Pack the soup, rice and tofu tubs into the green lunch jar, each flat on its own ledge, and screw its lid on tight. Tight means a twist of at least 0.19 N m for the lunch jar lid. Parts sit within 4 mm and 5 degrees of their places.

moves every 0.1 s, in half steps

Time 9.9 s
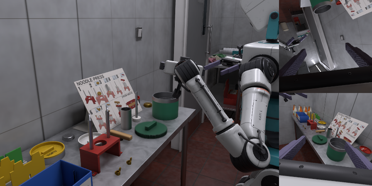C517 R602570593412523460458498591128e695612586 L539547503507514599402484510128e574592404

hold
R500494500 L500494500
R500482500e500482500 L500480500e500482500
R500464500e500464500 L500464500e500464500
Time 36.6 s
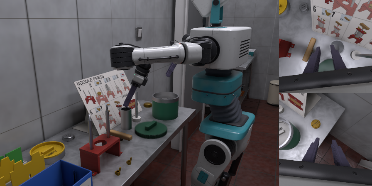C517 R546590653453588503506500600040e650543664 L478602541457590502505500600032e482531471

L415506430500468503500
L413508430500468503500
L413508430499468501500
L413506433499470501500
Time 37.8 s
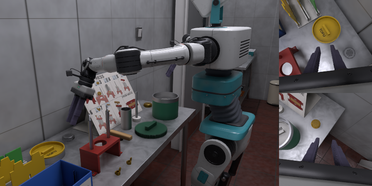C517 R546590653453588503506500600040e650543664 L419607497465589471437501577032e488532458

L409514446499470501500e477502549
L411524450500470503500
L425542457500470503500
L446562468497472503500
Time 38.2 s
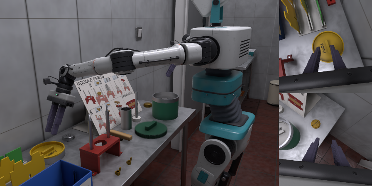C517 R546590653453588503506500600040e650543664 L401614486473589463420501560032e482535471

L465568479497476503500
L483558492500484503500
L494542500500492503500
L500522503
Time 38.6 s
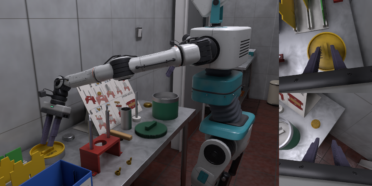C517 R546590653453588503506500600040e650543664 L398626484477589460414500551032e481543484

L500506503
hold
hold
hold
L499514501500496500500
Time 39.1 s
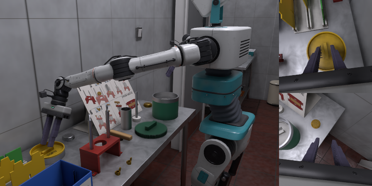C517 R546590653453588503506500600040e650543664 L398626484476588460414500551032e481544484

L500526500500494500500
L501530501
L500524500
L500516500
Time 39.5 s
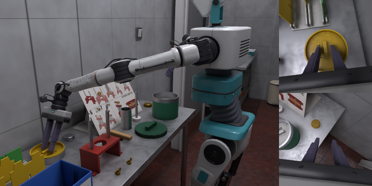C517 R546590653453588503506500600040e650543664 L398631484477588459413500549032e481548489

hold
hold
hold
L499500499500500500468
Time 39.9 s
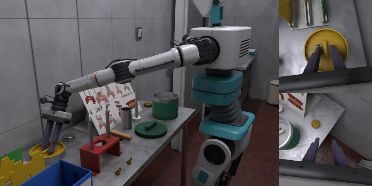C517 R546590653453588503506500600040e650543664 L398632484477588459413500549032e481548490

hold
hold
hold
hold
hold
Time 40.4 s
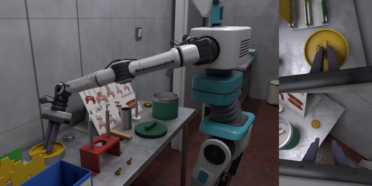C517 R546590653453588503506500600040e650543664 L398632484477588459413500549011e481548490

L500496500
L500482500500502500500
L499460501500506500500
L502428507500516500500e498450436
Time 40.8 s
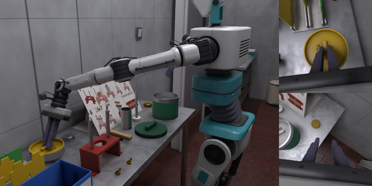C517 R546590653453588503506500600040e650543664 L398626485475588460415500553011e481546486

L511404512500526500500e502436416
L527400521500530500500e514436413
L539406535500532500500
L554422548500532497500
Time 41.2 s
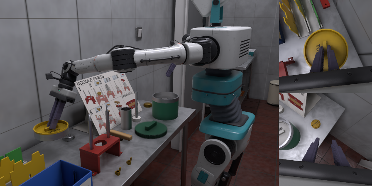C517 R546590653453588503506500600040e650543664 L404606491466588467430499571011e483533468

L567438557500532497500
L576456565500532500500
L580470569500534500500
L582478571500534497500
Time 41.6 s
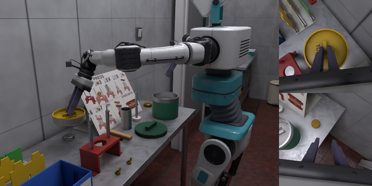C517 R546590653453588503506500600040e650543664 L421597505459588476450500587011e488529458

L583480572500532497500e508490488
L585480570500532500500e503488497
L586480572500532500500
L586480572501532499500
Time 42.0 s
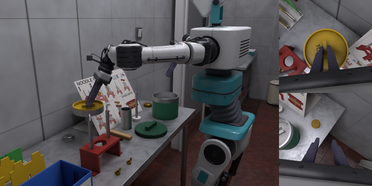C517 R546590653453588503506500600040e650543664 L440593520454588487472500596011e489528456

L585480573501534499500
L585480573499534499500
L585480573499532499500e483486533
L585480573500532500500e482484538
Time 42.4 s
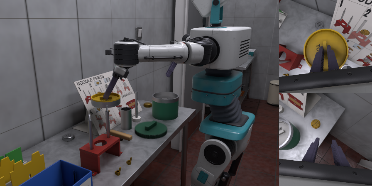C517 R546590653453588503506500600040e650543664 L458589536453588498497500600011e486526461

L586480572501534499500e484486542
L587480570501534499500
L587480570500532500500
L586480572500532500500
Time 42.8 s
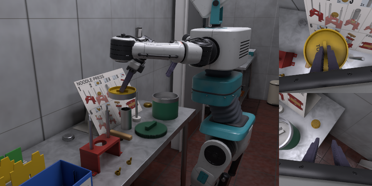C517 R546590653453588503506500600040e650544664 L478585551454588510522500598011e482523472

L587480570500534500500
L587480570501534499500e490478577
L586480569501532499500e495474581
L586480569500532500500
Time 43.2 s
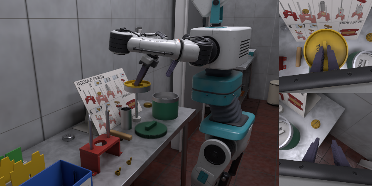C517 R546590653453588503506500600040e650543664 L497581567458588521546500589011e480519490

L587480570500534500500
L589480569501534499500
L589482569501532499500
L589488569500532500500e522486589
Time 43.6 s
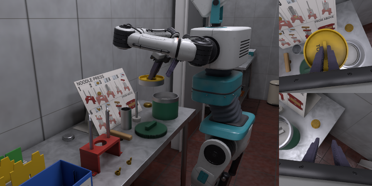C517 R546590653453588503506500600040e650543664 L517577582465589531567500575011e482516510

L587498567500532500500e526486582
L580524564503534500500
L571550556503534500500
L552574538501532499500
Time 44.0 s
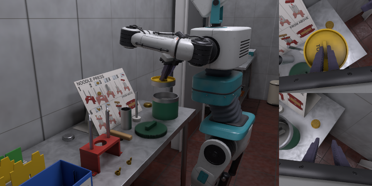C517 R546590653453588503506500600040e650543664 L533584595474588539583500555011e488517527

L531586522500528500500
L513572509500520500500
L504546501501512499500
L500522497
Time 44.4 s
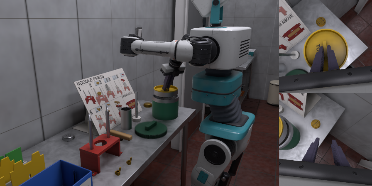C517 R546590653453588503506500600040e650543664 L536598597480588543590500544011e487527529

L500506497500502500500
hold
L500498500
hold
L500504500e501494501
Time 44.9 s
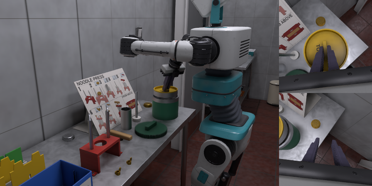C517 R546590653453588503506500600040e650543664 L536598597480588542590500543011e487528529

Re500498500 L499512501
L499520501
L500526500
L501534499
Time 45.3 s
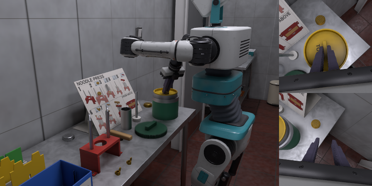C517 R546590653453588503506500600040e650543664 L536603597480588542590500543011e488529529

L500534500
L500528500
L499518499
L501508499
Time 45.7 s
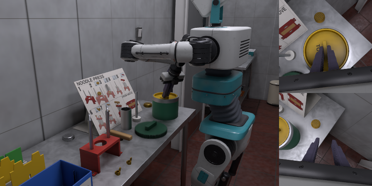C517 R546590653453588503506500600040e650543664 L536609597480588543590500543011e488533530

hold
L500498500
hold
L500500500500500500513
L500500500
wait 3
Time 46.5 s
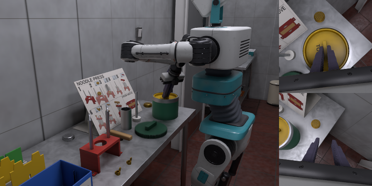C517 R546590653453588503506500600040e650543664 L536610597480588542590500543011e488534530

hold
hold
hold
L500498500
L500484500
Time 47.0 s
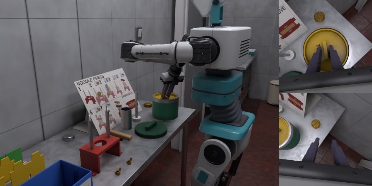C517 R546590653453588503506500600040e650543664 L536609597480588542590500543024e488534530

L498470496500498500500
L489466477494494497500
L477472450488488495540
L465486425485482492540e476480443
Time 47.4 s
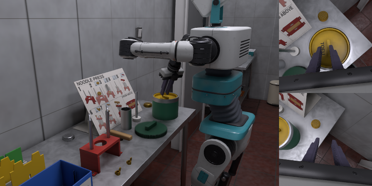C517 R546590653453588503506500600040e650543664 L534603592480590538588500548024e486529526

L458500409482478490540e472486426
L455508401481476488540e473492414
L456512399482476487540
L456516399481476485533
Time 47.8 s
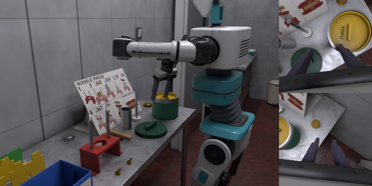C517 R546590653453588503506500600040e650543664 L524604571483596523578499562094e480528506

L455520401481476485500
L458530403484476485500
L462542410484478485500
L470560428485478484500e512522430
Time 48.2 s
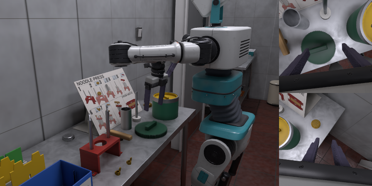C517 R546590653453588503506500600040e650543664 L515610550492599508566499575106e480531482

L480574447486478485500e509524457
L488564471491484489500
L497542489494492495500
L501522499
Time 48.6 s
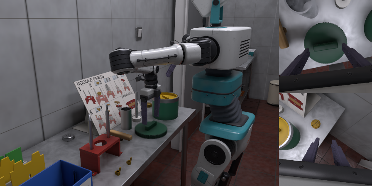C517 R546590653453588503506500600040e650543664 L512623542500600500556500583106e481536477

hold
hold
hold
hold
L500508500
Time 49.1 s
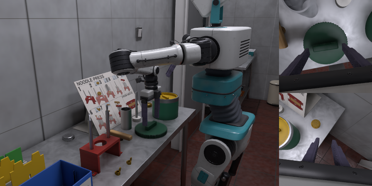C517 R546590653453588503506500600040e650543664 L512624542500600500556500583106e481536477

L500516500500498500500
L500524500
L500530500
L500526500
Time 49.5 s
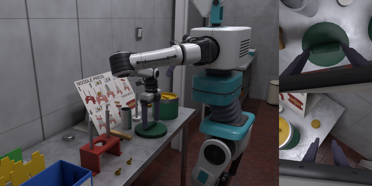C517 R546590653453588503506500600040e650543664 L512629542500600500556500583106e481539478

L501518499
L500510500
hold
hold
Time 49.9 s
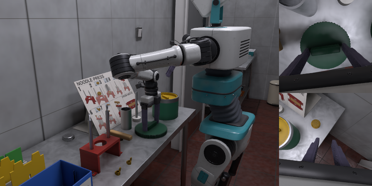C517 R546590653453588503506500600040e650543664 L512632542500600500556500583106e481540479

hold
L499500499500500500470
hold
L500500500
hold
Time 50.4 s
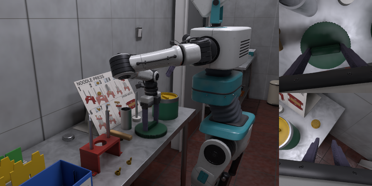C517 R546590653453588503506500600040e650543664 L512632542500600500556500583089e481540478

hold
hold
L500490500500498500500
L500474500500496500500
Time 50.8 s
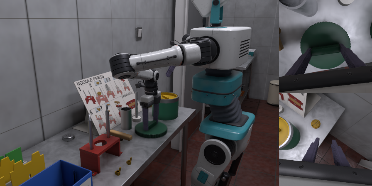C517 R546590653453588503506500600040e650543664 L512631542500600500555500584089e481540478

L501450501500488500500
L502422504500478500500
L505406512500468500500e496456504
L511404526500464500500e491452525
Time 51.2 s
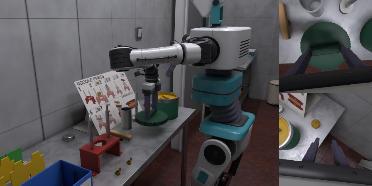C517 R546590653453588503506500600040e650543664 L513613544500600500538500593089e481533477

L519412544500466500500
L528424562499466499500
L534440576499464499500
L539458586500464500500
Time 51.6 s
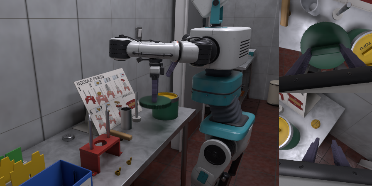C517 R546590653453588503506500600040e650543664 L519598559500600499511501599089e479525493

L542472591503466500500e510480606
L542478594503466500500e517480601
L541482595503464500500
L542486597503464500500
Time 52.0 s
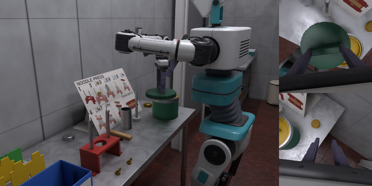C517 R546590653453588503506500600040e650543664 L529593580500600499484501599089e483522517

L541496593501466499500
L539508586501466499500
L529520566503472500500
L515530535504484501500
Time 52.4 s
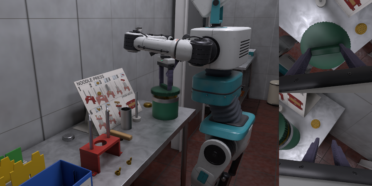C517 R546590653453588503506500600040e650543664 L537596596500600499462501592089e491523535

L503526511503494500500
L499512501500498500500
hold
hold
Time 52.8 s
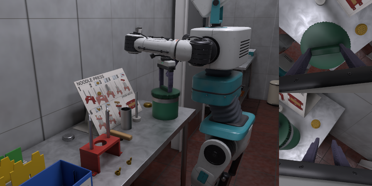C517 R546590653453588503506500600040e650543664 L537598597500600500460500592089e492525537

hold
L499502499
L497506500
L499510501
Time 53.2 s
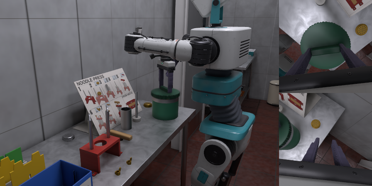C517 R546590653453588503506500600040e650543664 L536599597500600500460500592089e492525536

L500510500
L500510500
L500510500
L500512500
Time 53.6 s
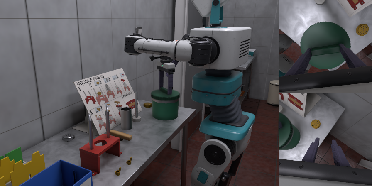C517 R546590653453588503506500600040e650543664 L536602597500600500460500592089e492526537

L500510500e500498500
L500506500
hold
hold
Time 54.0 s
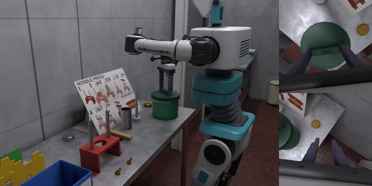C517 R546590653453588503506500600040e650543664 L537603597500600500460500592089e492526537

L499502499500524500500
L499502499500550500500
L499504499500574500500
L499504499500592500500
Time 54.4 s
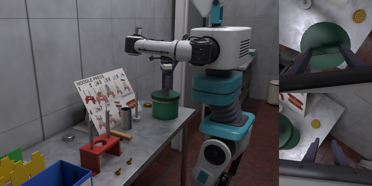C517 R546590653453588503506500600040e650543664 L537603597500600500503500600089e492527537

L499504499500600500500e499502499
L499504499500602500500
L499504499500602500500
L499504499500602500500e497498495
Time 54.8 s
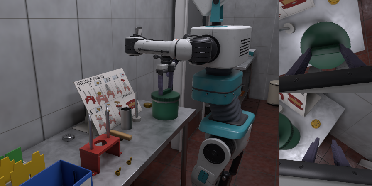C517 R546590653453588503506500600040e650542664 L537603597500600500572500569089e492528537

L499504499500602500500
L497504497500602500500
L497504497500602500500
L497504497500602500500
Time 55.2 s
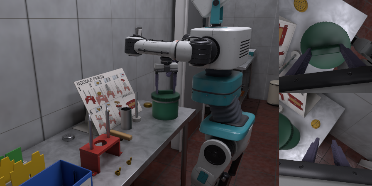C517 R546590653453588503506500600040e650543664 L537603597500600500600500498089e492528537

L497504497500600500500e500500500
L497504497500600500500
L497504497500602500500
L497504497500602500500
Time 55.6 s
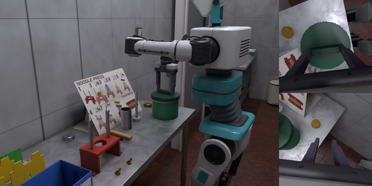C517 R546590653453588503506500600040e650543664 L537603597500600500570500428089e492528537

L497504497500602500500e500500500
L497504497500602500500
L497504497500600500500
L497504497500600500500
